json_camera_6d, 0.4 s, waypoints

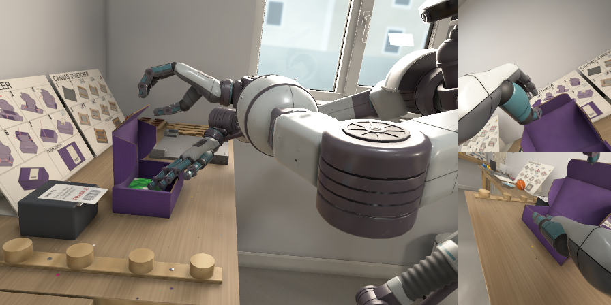R -97 117 945, -7 100 -1, -73 -6 -68, 35, tips 73 128 92, 38 177 120, 6 189 126. L -185 -126 825, -85 50 16, 52 82 24, 34, tips 21 -32 152, 30 -88 154, 6 -86 154. Base. Camera 1227, 10 -95 -28
{"right": {"position": [-0.097, 0.117, 0.945], "rotation": [0.676, 0.036, -0.736, -0.733, -0.059, -0.677], "gripper": 0.035, "thumb": [0.073, 0.128, 0.092], "index": [0.038, 0.177, 0.120], "middle": [0.006, 0.189, 0.126]}, "left": {"position": [-0.185, -0.126, 0.825], "rotation": [0.016, -0.289, 0.957, 0.523, 0.818, 0.239], "gripper": 0.034, "thumb": [0.021, -0.032, 0.152], "index": [0.030, -0.088, 0.154], "middle": [0.006, -0.086, 0.154]}, "base": [0.000, 0.000, 0.000]}

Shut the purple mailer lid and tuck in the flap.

{"right": {"position": [-0.098, 0.092, 0.945], "rotation": [0.669, 0.030, -0.743, -0.743, -0.001, -0.669], "gripper": 0.026, "thumb": [0.073, 0.128, 0.092], "index": [0.038, 0.177, 0.120], "middle": [0.003, 0.171, 0.143]}, "left": {"position": [-0.189, -0.145, 0.817], "rotation": [0.014, -0.285, 0.958, 0.745, 0.642, 0.180], "gripper": 0.035, "thumb": [0.021, -0.030, 0.153], "index": [0.030, -0.086, 0.154], "middle": [0.006, -0.086, 0.154]}, "base": [0.000, 0.000, 0.000]}
